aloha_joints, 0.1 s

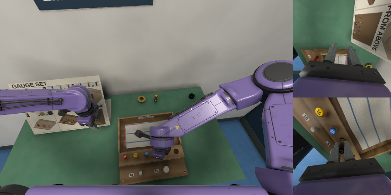R joints 104 21 56 133 60 71 14, 269 -49 90, 0 0 -100, 98 -22 0, 17. L joints 133 57 32 131 -66 -72 -12, 380 240 147, 0 0 -100, 100 -4 0, 36. Torso joints 804. Base. Head 0 54. Camera 123 0 710, 59 0 -81, 0 -100 0
[2.320, 1.003, 0.550, 2.281, -1.147, -1.252, -0.206, 0.39, 1.812, 0.370, 0.976, 2.324, 1.045, 1.233, 0.241, 0.18, 0.804, 0.000, 0.000, 0.000, 0.002, 0.941]

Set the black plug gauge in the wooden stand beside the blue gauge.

[2.320, 1.003, 0.550, 2.281, -1.147, -1.252, -0.206, 0.39, 1.772, 0.348, 0.946, 2.291, 1.006, 1.208, 0.260, 0.00, 0.804, 0.000, 0.000, 0.000, 0.003, 0.941]
